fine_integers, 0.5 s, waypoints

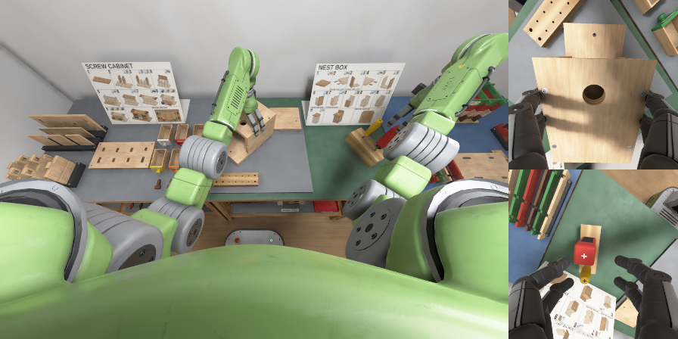R 534 -568 268, 1 -2 -100, -55 83 -2, 64, tips 18 -40 146, 18 40 146, -18 40 146, -18 -39 146. L 594 30 200, 0 1 -100, 69 73 0, 126, tips 18 76 144, 18 -74 145, -18 -74 145, -18 75 144. Base. Head 0 65. Camera 98 -3 782, 42 0 -91, 0 -100 0
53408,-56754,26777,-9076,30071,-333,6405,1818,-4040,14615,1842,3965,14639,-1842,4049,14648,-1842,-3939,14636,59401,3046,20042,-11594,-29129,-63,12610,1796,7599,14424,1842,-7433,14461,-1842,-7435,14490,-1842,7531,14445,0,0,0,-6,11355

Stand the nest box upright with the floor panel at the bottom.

54295,-52294,26018,-15160,27439,-214,6416,1866,-4069,14655,1842,3974,14636,-1842,4075,14647,-1842,-3971,14639,59279,3361,20193,-18907,-25196,-12,11920,1801,3001,14920,1842,-435,14349,-1842,-222,14286,-1842,285,14309,-14,-20,-1,-2,11353
